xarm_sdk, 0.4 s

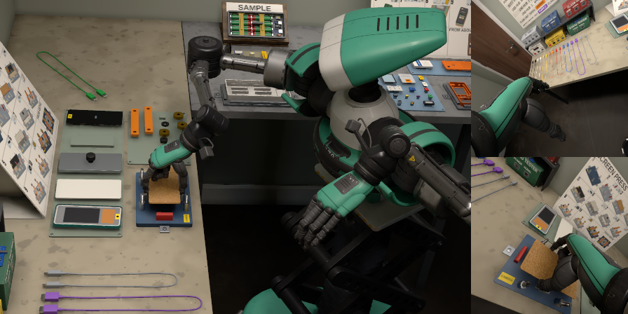R 528 -137 52, 1 1 -100, 92 -38 0, 48, tips 14 4 124, 15 89 125, 7 45 62, -10 43 56, -22 42 51. L 399 327 258, 0 -1 -100, -100 1 0, 96, tips 15 12 123, 21 -106 124, 4 -106 125, -13 -107 122, -28 -104 102. Base. Camera 1198 1230 1247, -44 -69 -58, -88 47 10
right.set_servo_cartesian([528.0, -137.3, 52.2, 179.7, -1.0, 67.6])
right.set_gripper_position(428)
right.move_thumb(14.4, 3.7, 124.4)
right.move_index(14.8, 88.9, 125.5)
right.move_middle(6.7, 45.3, 62.5)
right.move_ring(-10.1, 43.4, 55.5)
right.move_little(-22.1, 42.1, 50.8)
left.set_servo_cartesian([398.7, 327.3, 257.6, 179.9, -0.8, -90.4])
left.set_gripper_position(850)
left.move_thumb(15.1, 12.0, 123.1)
left.move_index(21.1, -105.7, 124.2)
left.move_middle(4.0, -106.2, 125.3)
left.move_ring(-12.5, -106.9, 121.6)
left.move_little(-28.1, -104.4, 102.2)
base.move(0.0, 0.0, 0.0)

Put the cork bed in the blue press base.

right.set_servo_cartesian([527.5, -135.3, 46.4, 179.7, -1.0, 67.5])
right.set_gripper_position(295)
right.move_thumb(15.7, 25.4, 123.4)
right.move_index(16.1, 67.8, 124.5)
right.move_middle(6.7, 45.3, 62.4)
right.move_ring(-10.4, 42.9, 55.7)
right.move_little(-21.7, 42.1, 50.8)
left.set_servo_cartesian([398.8, 327.3, 257.5, 179.9, -0.8, -90.4])
base.move(0.0, -0.1, 0.0)
